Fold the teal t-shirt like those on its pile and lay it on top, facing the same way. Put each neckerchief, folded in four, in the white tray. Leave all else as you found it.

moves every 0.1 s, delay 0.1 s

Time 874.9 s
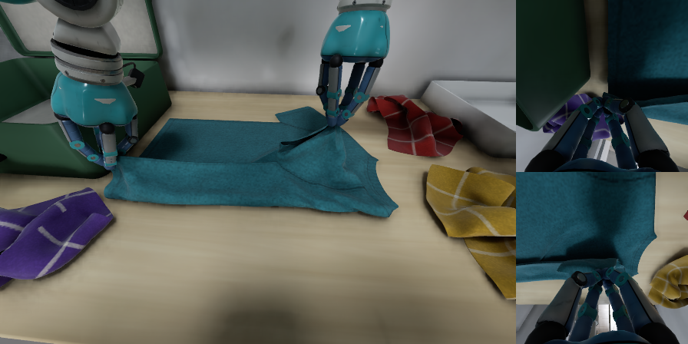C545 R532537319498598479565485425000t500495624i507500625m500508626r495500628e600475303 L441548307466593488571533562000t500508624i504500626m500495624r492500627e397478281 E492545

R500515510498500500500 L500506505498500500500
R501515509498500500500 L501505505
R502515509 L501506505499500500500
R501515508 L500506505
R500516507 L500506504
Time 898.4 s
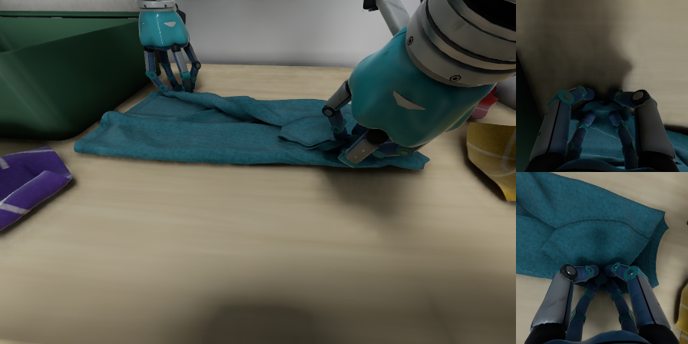C545 R530533296505587550583524450017t500484622i515500623m500515623r486500623e569440308 L460537354500600500576500565032t500523624i524500623m500477623r477500623e424474291 E492545

R500492499494500500500 Lt500494500i495500500m500505500r505500500
R500490499492500500500 Lt500494500i495500500m500505500r505500500
R501489500492501501500t500498500i502500500m500502501r498500501 Lt500495500i495500500m500505500
R502488500492502502500t500494500i506500500m500506501r494500501 Lt500494500i494500500m500505500r505500500
R502486501493502501500t500493500i509500500m500508500r491500500e516485492 Lt500494500i494500500m500505500r505500500
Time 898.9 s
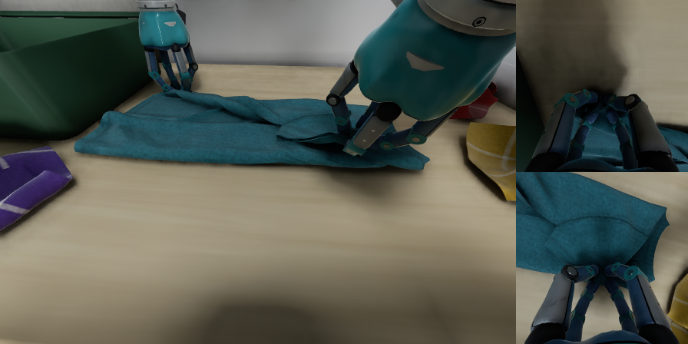C545 R531529296504592539582519447018t500484623i515500623m500516623r485500623e577435306 L460537354500600500576500565016t500513623i516500623m500484623r483500623e424474292 E492545

R502486501494503501500t500494500r493500500e513485492 Lt500494499i494500499m500505500
R502486501494504501500m500504500 Lt500494499i494500499m500505500r504500500
R503486502494503501500 Lt500494499i494500499m500505500r505500500
R503486503494503502500r499500500 Li494500500m500505500r505500500
R504486503494503502500 Lt500499499i493500499m500501500r501500500
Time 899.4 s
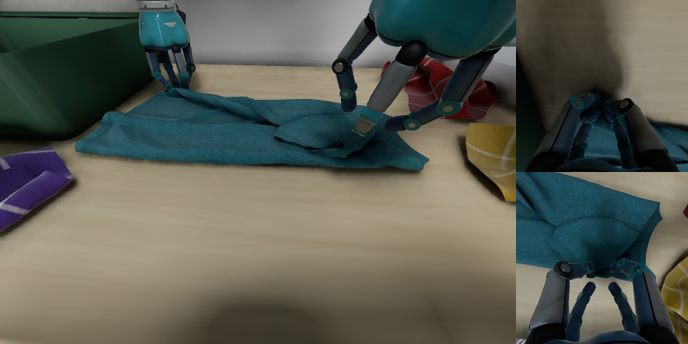C545 R532522296504596527579514440033t500476623i523500623m500523623r477500623e586428301 L460538354500600500576500565005t500507624i511500624m500489624r487500624e424474292 E492545

R505486504494503501500 Li491500500m500500499
R505485505495504501500 Lt500491495i487500493m500511494r511500495
R505485505495504501500 Lt500480488i473500480m500526483r526500484
R506485505494503501500 Lt500472479i463500464m500537469r536500470
R506485506495503501500 Lt500471476i462500461m500538465r538500466
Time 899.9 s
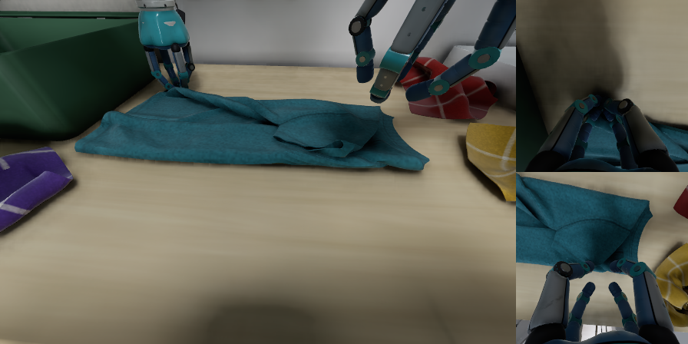C545 R534515298502599517574510434034t500476623i524500623m500523623r476500623e595425296 L460537354500600500576500565003t500506624i508500625m500489623r488500624e424474291 E492545

R505487506496502501500 Li462500462m500538466
R504490505496502501500
R504492503
R502495501499501500500
hold
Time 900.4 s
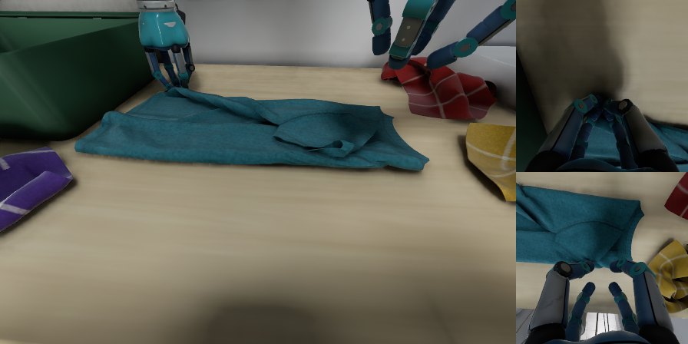C545 R537509301501600509571506430034t500476623i524500623m500523623r476500623e602424293 L460538354500600500576500565002t500505623i507500624m500490623r489500623e424474291 E492545

hold
hold
hold
L500499498
L500496498
L499492497
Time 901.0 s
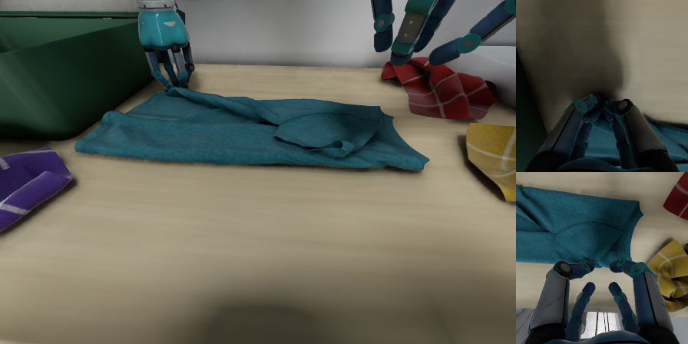C545 R537509301501600508571505430034t500476623i524500623m500523623r476500623e602424293 L459537354500600500576500565001t500505623i507500624m500490623r489500623e424474291 E492545

L498488496
L497487496502500501500
L496488495504500502500
L494489493506500502500
L493489492507500502500
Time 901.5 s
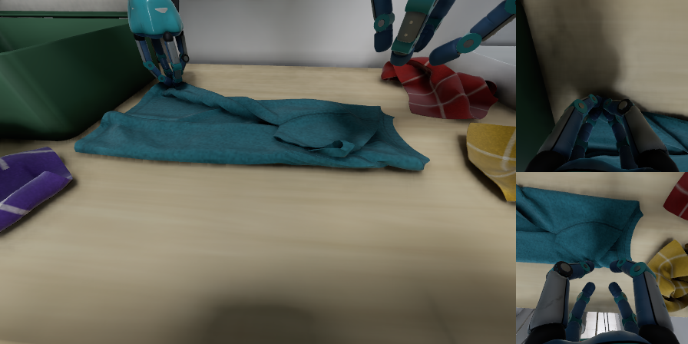C545 R537509301501600508571505430034t500476623i524500623m500523623r476500623e602424293 L458532352498600504576499564001t500505623i508500624m500490623r489500623e418471291 E492545

L492491492507500502500
L492492492506500502500
L494494493504500502500
L496496495503500502500
L498497497
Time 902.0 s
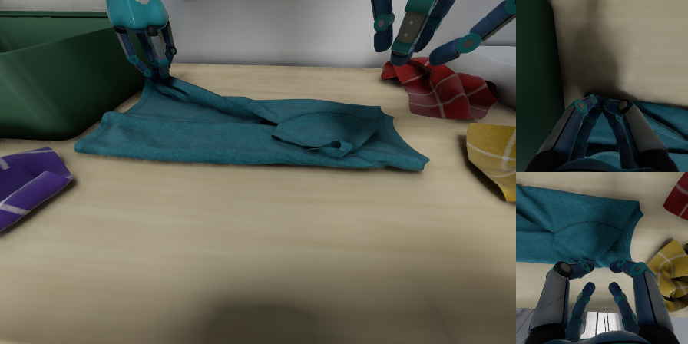C545 R537509301501600508571505430034t500476623i524500623m500523623r476500623e602424293 L454529348494599515577495564001t500505623i508500624m500490623r489500623e407468288 E492545

L499498498
hold
hold
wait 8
L499497497502500500500
L497495495504500501500
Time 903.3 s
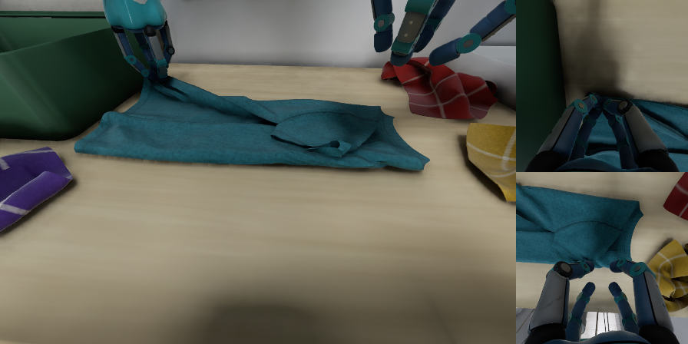C545 R537509301501600508571505430034t500476623i524500623m500523623r476500623e602424293 L454528348494599516577494564001t500505623i508500624m500490623r489500623e406468288 E492545

L495494492505500502500
L495494490506500503500
L495494488508500503500
L494495487508500503500m500537467
L493497486508500504500
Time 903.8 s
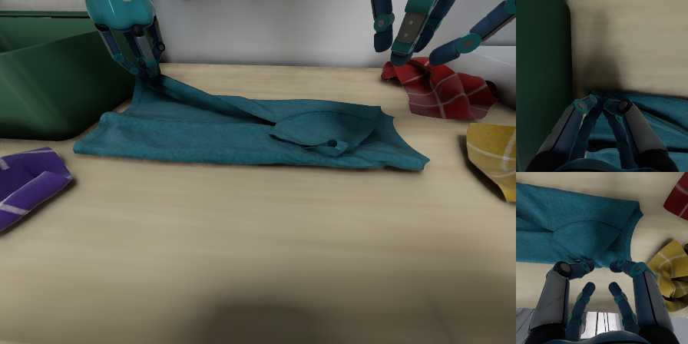C545 R537509301501600508571505430034t500476623i524500623m500523623r476500623e602424293 L451526343490596528577490563001t500505623i508500624m500491623r489500623e400466285 E492545

L494498487508500504500
L496499486508502504500
L496501485507503504500
L495503485507503505500
L495504486507503505500
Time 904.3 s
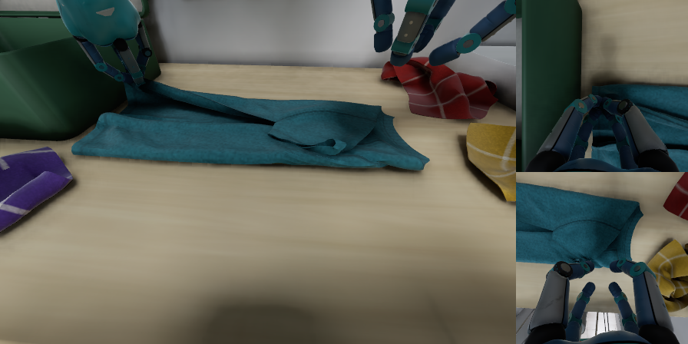C545 R537509301501600508571505430034t500476623i524500623m500523623r476500623e602424293 L448526336484589542580487559001t500505623i508500625m500491623r489500623e393465282 E492545

L497505486507503505500
L497506487507503504500
L497507488506502503500
L497508489505501502500
L498509490504500502500
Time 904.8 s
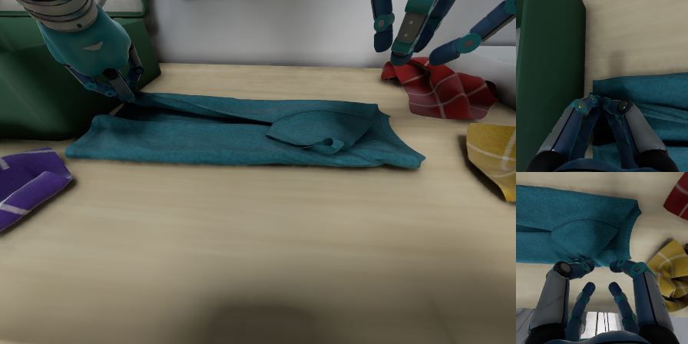C545 R537509301501600508571505430034t500476623i524500623m500523623r476500623e602424293 L446530330480582553583485553001t500505623i508500625m500491623r489500623e390467280 E492545

L499509492503500502500
L500507494502500501500
L500504495502500500500
L500502497
hold
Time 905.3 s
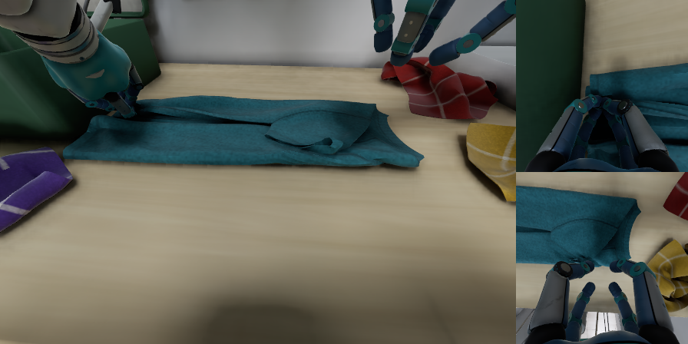C545 R537509301501600508571505430034t500476623i524500623m500523623r476500623e602424293 L445534327479579557584484553001t500505623i508500625m500491622r489500623e389470279 E492545

hold
hold
hold
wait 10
Lt500476481i466500469m500533473r533500472
Lt500491491i483500485m500516488r517500487
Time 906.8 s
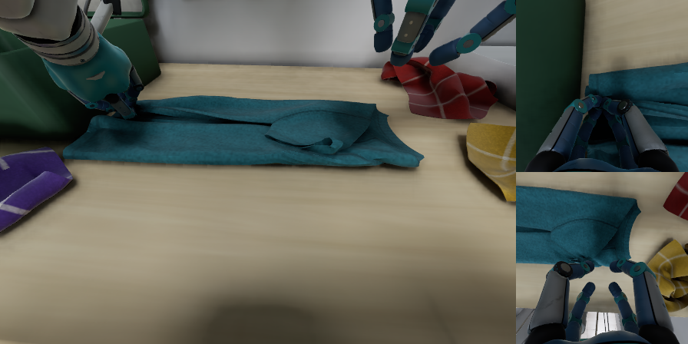C545 R537509301501600508571505430034t500476623i524500623m500523623r476500623e602424293 L445534327479579557584484553001t500505623i508500625m500491623r489500623e389471279 E492545

Lt500509499i505500497m500496499r497500498
Lt500514500i511500499m500490501r491500500
Lt500515501i512500499m500488501r490500501
Li510500501m500490502
Lt500502501i504500501m500496501r497500501
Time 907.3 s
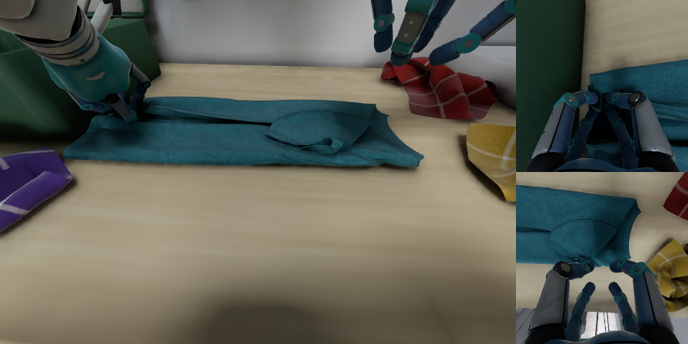C545 R537509301501600508571505430034t500476623i524500623m500523623r476500623e602424293 L445534327479579557584484553024t500520623i518500622m500482623r481500623e389471279 E492545

hold
Li499500500m500501500
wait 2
L502494496
L503489493t500504500i503500500m500497500r496500500
L505485490t500507500i507500500m500493500r493500500e502490502
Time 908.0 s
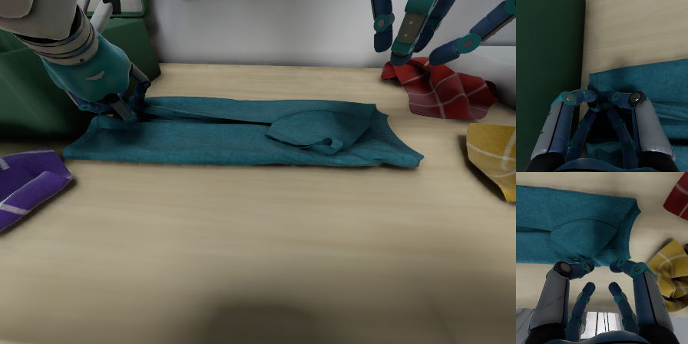C545 R537509301501600508571505430034t500476623i524500623m500523623r476500623e602424293 L445534326479579557584484553026t500520623i520500623m500480623r480500623e389470279 E492545

Re499497499 L505483487498502501500i506500500m500494500r494500500
L504482486494506501500
L502482486491510501500
L501483485490512501500
L502483485489512501500
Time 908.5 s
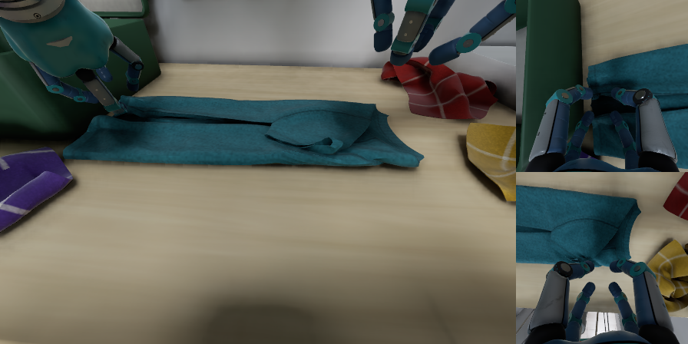C545 R537509301501600509571505430034t500476623i524500623m500523623r476500623e602423292 L447525320483583553588489546039t500527624i526500623m500474623r474500623e387463278 E492545

L502484486489512501500
L501484486489513502500
L500485486489512502500
L501486487489512501500
L501488488489512501500
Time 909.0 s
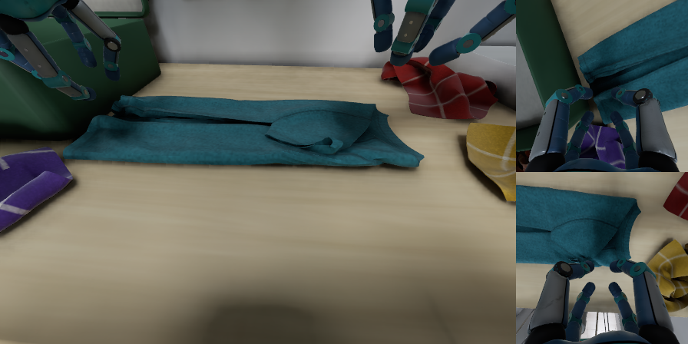C545 R537509301501600508571505430034t500476623i524500623m500523623r476500623e602423292 L448517311490592538597500525039t500527624i526500623m500474623r473500623e384454275 E492545

L500490489490512501500
L500492490490512501500
L500493491489512501500
L500495492490512502500
L500496493491513502500
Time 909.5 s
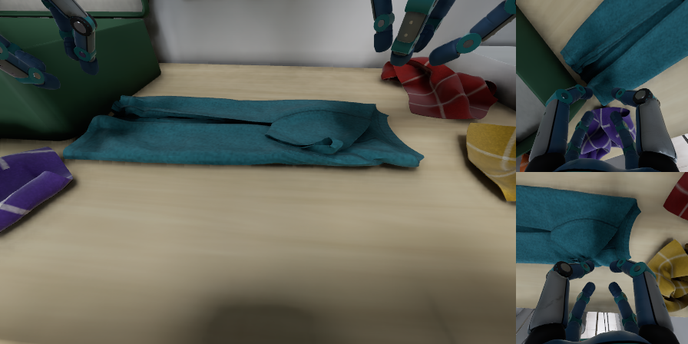C545 R537509301501600508571505430034t500476623i524500623m500523623r476500623e602423292 L448513305495598520600505502039t500527624i526500623m500474623r473500623e382450273 E492545

L499498494493514501500
L499499494496515500500
L499499494497516500500
L500499494497516500500
L500500495497516500500e498499498
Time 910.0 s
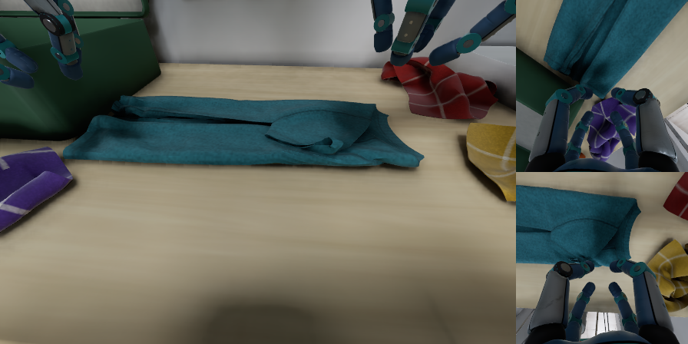C545 R537509301501600508571505430034t500476623i524500623m500523623r476500623e602423292 L448513302497599510596505473039t500527624i526500623m500474623r473500623e381450272 E492545

L499500495497516500500e499497498
L499500496497516500500e499501499
L500501496498515500500e500502500
L500503496498515500500e499504500
L499503497497516500500e499505500
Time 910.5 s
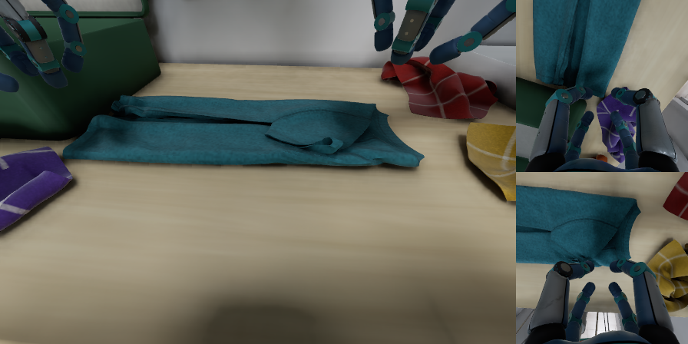C545 R537509301501600509571505430034t500476623i524500623m500523623r476500623e602423292 L447513300499600505584503446039t500527624i526500623m500474623r473500623e381450271 E492545

L499503498497515500500
L499503498498513500500
L500502499498510500500
L500502499499507500500
hold
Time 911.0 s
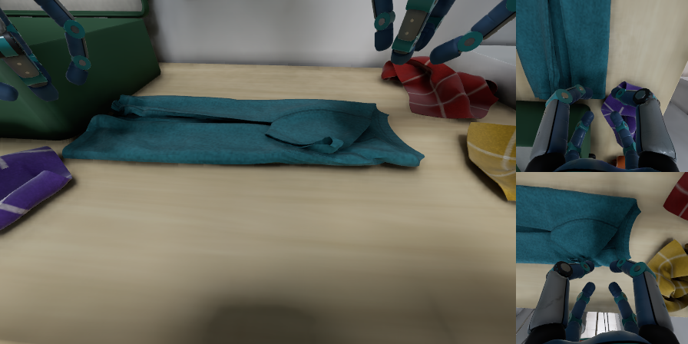C545 R537508301501600508571505430034t500476623i524500623m500523623r476500623e602423292 L447515299500600500567500426039t500527624i526500623m500474623r473500623e380452272 E492545

hold
L500499500500500500500
hold
hold
R503501502t500504500i496500500m500496500r504500500
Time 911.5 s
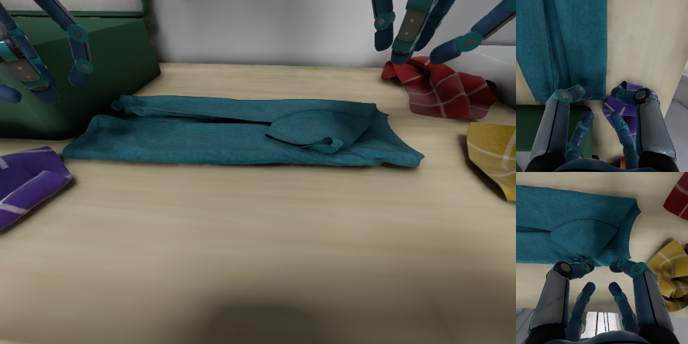C545 R537508301501600508571505430034t500476623i524500623m500523623r476500623e602423292 L447516299500600500565500424039t500527624i526500623m500474623r473500623e380453272 E492545

R506504504499501500500t500505500m500495500r505500500
R509507507498502500500t500505500i495500500r505500500
R510509509t500505500i495500500m500495500r505500500
R512512510498502500500t500501500i499500500m500499500r501500500
R512514510498502500500t500507497i491500496m500490496r510500496
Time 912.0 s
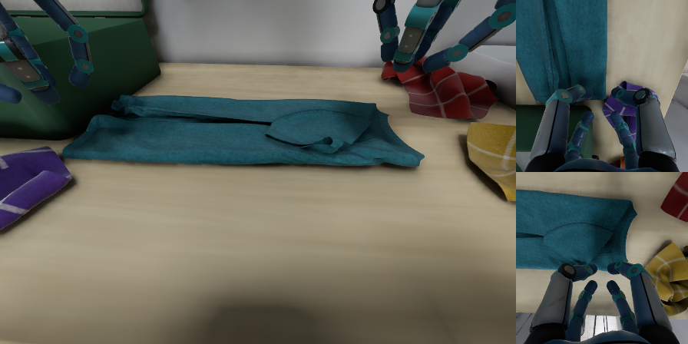C545 R540512304501600506570504428023t500482623i519500623m500519623r482500623e604426292 L447516299500600500565500424039t500527624i526500623m500474623r473500623e380453272 E492545

R511515510498502501500t500501500i498500500m500498500r502500500
R510515509498503501500t500505498i493500497m500493497r507500497
R509516508498503500500t500509496i488500494m500488494r512500494
R508516507498502500500t500499501i502500501m500502501r498500501
R506516506498502500500e500507504
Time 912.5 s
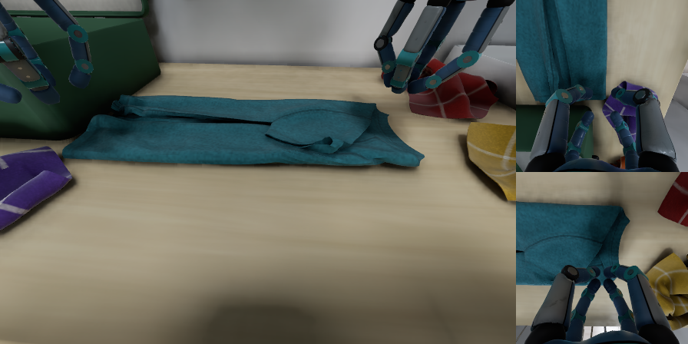C545 R546521310501600502566501425007t500489621i510500620m500510620r490500620e608432294 L447516299500600500565500424039t500527624i526500623m500474623r473500623e380453272 E492545

R505517505t500494503i507500504
R504519505m500504502
R504520504r498500501
R503518502
R501515500
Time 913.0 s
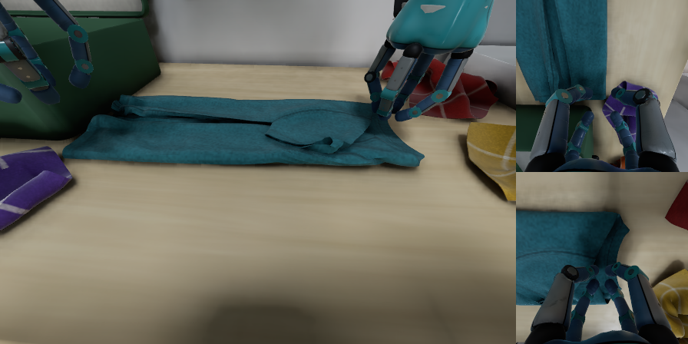C545 R549532313501600500565499424017t500485623i515500623m500515623r485500623e607438297 L447516299500600500565500424039t500527624i526500623m500474623r473500623e380453272 E492545

R500512499
R500508499
R500504499
hold
hold
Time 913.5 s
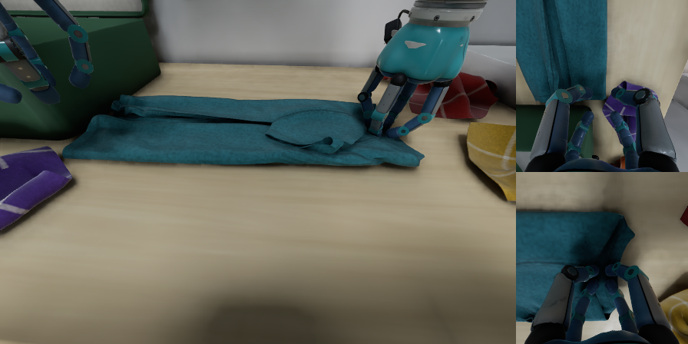C545 R549538313501600500565500424017t500485623i515500623m500516623r485500623e606441299 L447516299500600500565500424039t500527624i526500623m500474623r473500623e380453272 E492545

hold
R502500499
R503500499t500499500
R505500499
R508500498
R509500498
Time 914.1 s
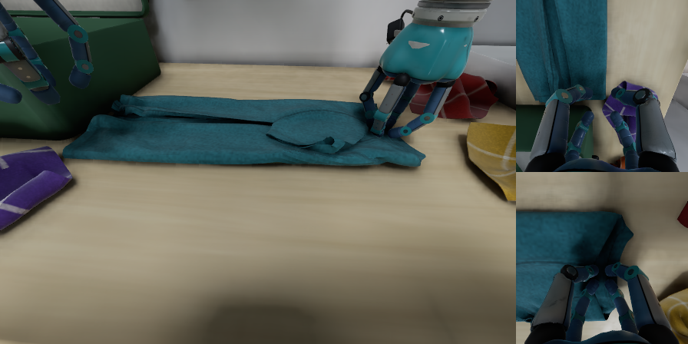C545 R551538313500600500565500424018t500484623i515500623m500515623r485500623e607441298 L447516299500600500565500424039t500527624i526500623m500474623r473500623e380453272 E492545

R510500498
R510500498
R510500498
R510500498i501500501
R510500498m500501501
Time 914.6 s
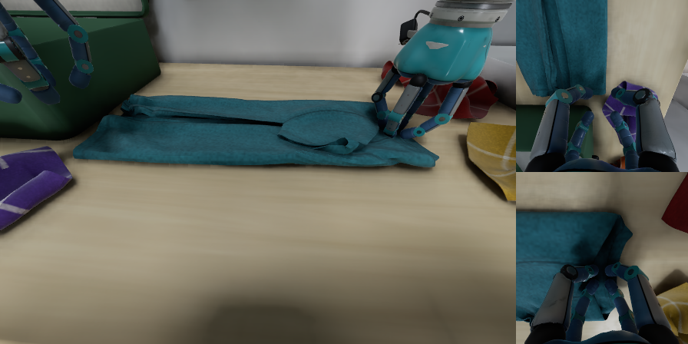C545 R555538312500600500565500424018t500484623i515500623m500515623r484500623e611441296 L447516299500600500565500424039t500527624i526500623m500474623r473500623e380453272 E492545

R510500498
R510500498e507497495
R510500498i502500501e504497496
R509500498m500502501
R507500498
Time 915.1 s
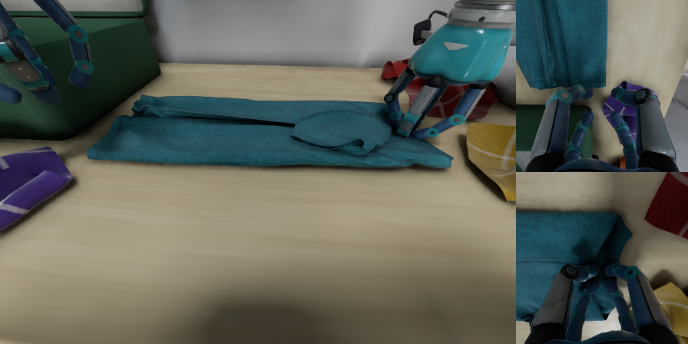C545 R560538312500600500565500424017t500484623i515500623m500515623r484500623e614440293 L447516299500600500565500424039t500527624i526500623m500474623r473500623e380453272 E492545

R505500498m500503500
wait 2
Ri503500500
Rm500501501
Rr499500501
Ri502500501
Rt500501500
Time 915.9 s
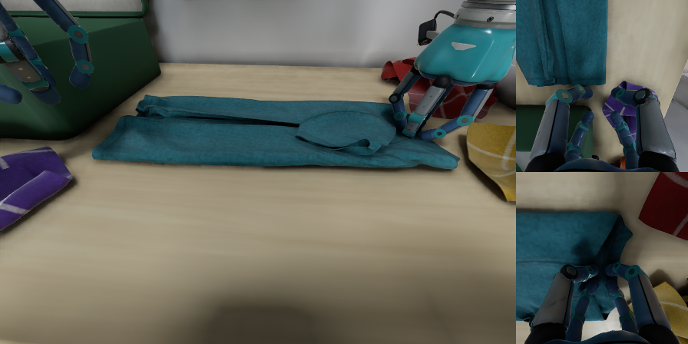C545 R561538312500600500565500424018t500485623i517500623m500516623r485500623e616440292 L447516299500600500565500424039t500527624i526500623m500474623r473500623e380453272 E492545

Ri501500501m500501501
hold
R501497499
R501493499i500500501r499500500
R500488499t500491500i508500500m500508500r491500500
R499483499t500487500i511500499m500511499r488500499
R497480500
R494479502i506500500r494500500
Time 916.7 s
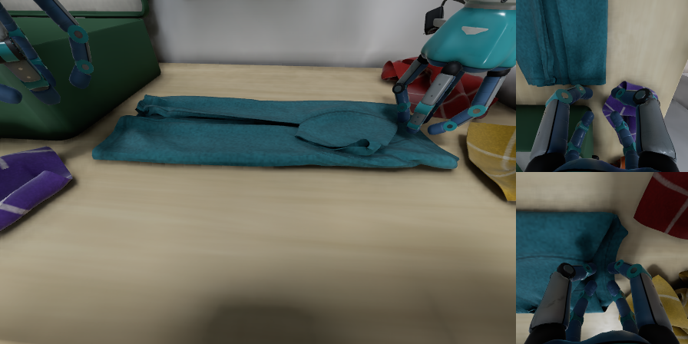C545 R561533312501600500565500424031t500478623i522500623m500522624r478500623e617438290 L447516299500600500565500424039t500527624i526500623m500474623r473500623e380453272 E492545

R490479504
R485480506
R482483507
R481485509
R483489508
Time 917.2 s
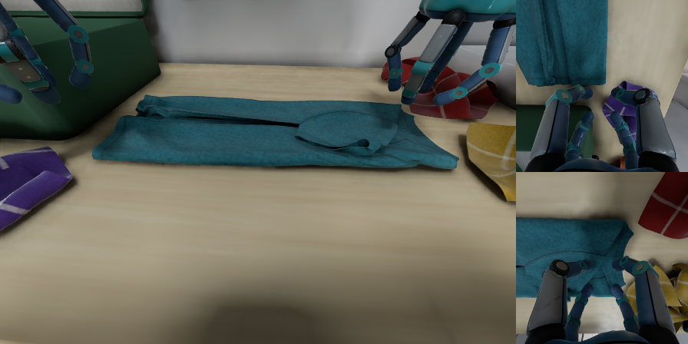C545 R555523315501600500565500424042t500472623i528500623m500528623r472500623e613434291 L447516299500600500565500424039t500527624i526500623m500474623r473500623e380453272 E492545

R486492506
R491495503
R496497501
hold
hold
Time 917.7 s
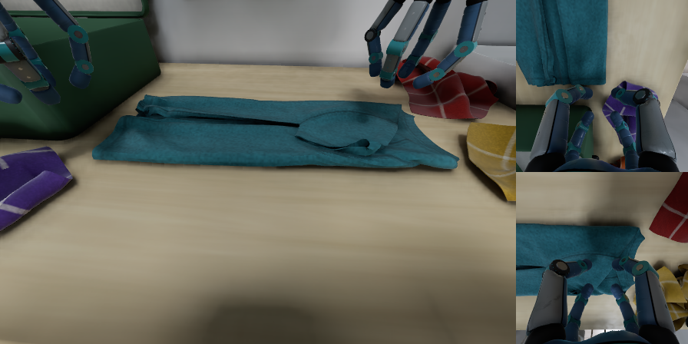C545 R549520318501600500565499424042t500472623i528500623m500528623r472500623e608433294 L447516299500600500565500424039t500527624i526500623m500474623r473500623e380453272 E492545

hold
L501498500 B500500502
R499498500 L502498500 B500500504
R497498501e496497501 L502499501500501500500 B500500508
R495499501500499500500 L502499501 B499500512
R494499501500498500500 L503498501500501500500 B499500516
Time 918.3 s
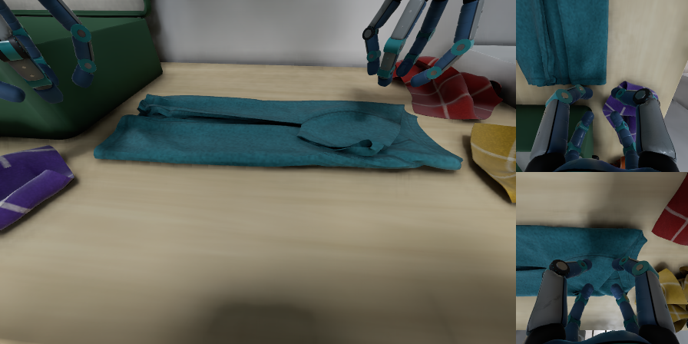C545 R548520318501600500565500424042t500472623i528500623m500528623r472500623e608432293 L448516299500600500564500423039t500527624i526500623m500474623r473500623e381453272 E492545

R494498500500498500500 L505498502500502500500 B499501518
R495499501 L506499505500503500500 B499502519
R495499501500499500500 L508499506500503500500 B499503520
R495499500 L509498506500503500500 B499503522
R496499499 L510498506500504500500 B499504523
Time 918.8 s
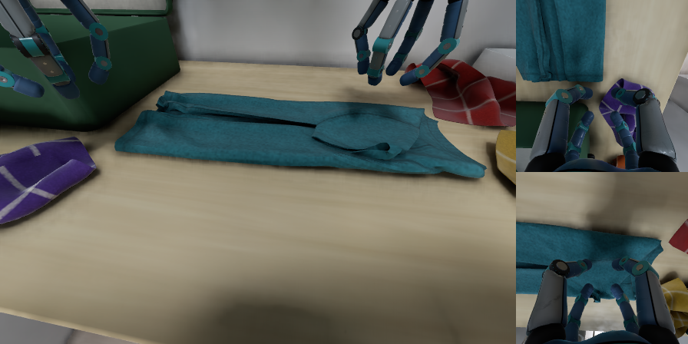C545 R545520319501600500567499426042t500472623i528500623m500528623r472500623e605432295 L451516302500600499561499420039t500527624i526500623m500474623r473500623e384453275 E492545

R496498499 L511499507500504500500 B499505523
R497498500 L512499507501504500500 B499506523
R498499499 L511499506501504500500 B499507523
R498499498500499500500 L511498506500504500500 B499508523
R498499499 L511498506500504500500 B500509523
